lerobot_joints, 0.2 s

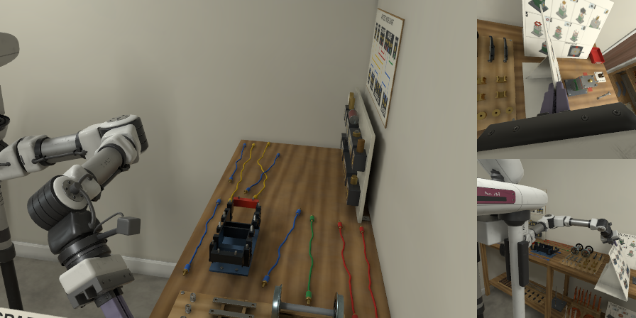R joints -8 105 87 95 117 67 -106, 777 -433 254, 63 -39 -67, -2 -87 49, 3. Torso joints 684. Base. Camera 979 -883 717, -13 92 -37, 99 16 4
{"j1.pos": -7.9, "j2.pos": 105.2, "j3.pos": 86.6, "j4.pos": 95.0, "j5.pos": 116.8, "j6.pos": 66.8, "j7.pos": -105.5, "grip.pos": 2, "t1.pos": 684.4, "forward.pos": 0.0, "left.pos": 0.0, "turn_left.pos": 0.0}

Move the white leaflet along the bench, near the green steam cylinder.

{"j1.pos": -7.7, "j2.pos": 105.2, "j3.pos": 86.9, "j4.pos": 95.3, "j5.pos": 117.4, "j6.pos": 67.0, "j7.pos": -105.9, "grip.pos": 39, "t1.pos": 684.3, "forward.pos": 0.0, "left.pos": 0.1, "turn_left.pos": 0.0}
